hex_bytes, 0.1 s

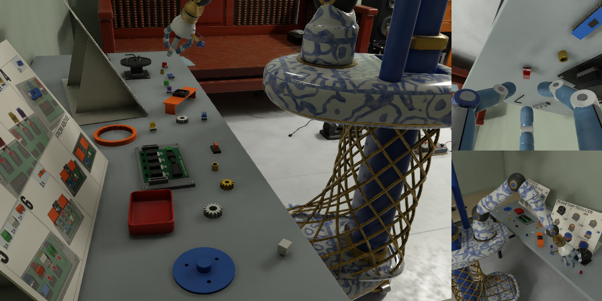R -188 346 1453, -45 81 38, -85 -26 -45, 33, tips 0 -24 146, 21 12 147, -21 12 147. Base. Camera 427, 1 46 89, 100 -3 0

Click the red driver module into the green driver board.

800800800800800800C4E8008008008008008008008008008957B9800
